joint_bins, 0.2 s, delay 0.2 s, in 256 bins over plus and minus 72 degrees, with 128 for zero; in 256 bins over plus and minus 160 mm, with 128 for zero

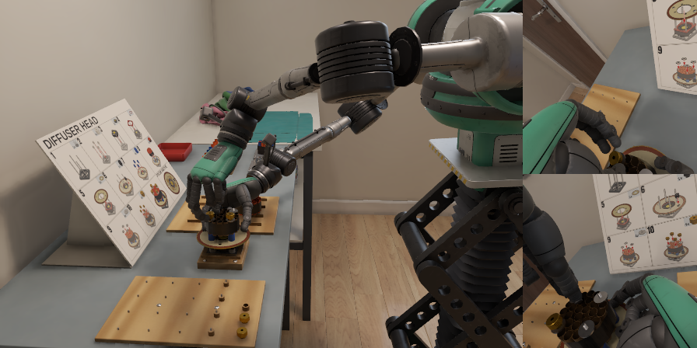R joints 42 25 -67 85 31 -16 85, 527 96 878, 1 86 -51, 100 -1 1, 44, tips 18 7 125, 16 87 126, 6 44 72, -10 41 64, -21 39 58. L joints 94 25 -109 88 59 -90 121, 549 137 931, 0 0 -100, -59 -81 0, 18, tips 15 -30 124, 24 -62 125, 6 -64 125, -9 -41 59, -21 -40 54. Torso joints 312. Base. Camera 372 929 1296, 9 -94 -34, -100 -8 -2

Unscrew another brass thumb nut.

128 128 128 128 128 128 128 117 128 128 128 128 128 128 128 128 128 128 128 128 128 128 128 131 140 125 133 129 158 87 53 128 128 128 128 128 128 128 128 128 127 128 129 128 128 128 127 128 128 128
